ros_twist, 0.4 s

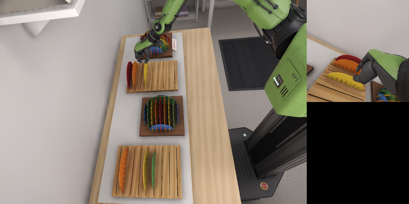R 570 -415 134, 10 11 -99, 97 -23 8, 5, tips 15 33 125, 15 61 125, 7 44 74, -10 40 66. Base. Camera 473 304 843, 8 -54 -84, -99 9 -15

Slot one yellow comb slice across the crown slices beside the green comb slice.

twist: {linear: {x: 0.003, y: 0.004, z: 0.001}, angular: {x: 0.00, y: 0.00, z: 0.00}}
gripper: {position: 0.005}
thumb: {thumb_x: 0.000, thumb_y: 0.000, thumb_z: 0.000}
index: {index_x: 0.000, index_y: 0.000, index_z: 0.000}
middle: {middle_x: 0.000, middle_y: 0.000, middle_z: 0.000}
ring: {ring_x: 0.000, ring_y: 0.000, ring_z: 0.000}
cmd_vel: {linear: {x: 0.000, y: 0.000}, angular: {z: -0.007}}
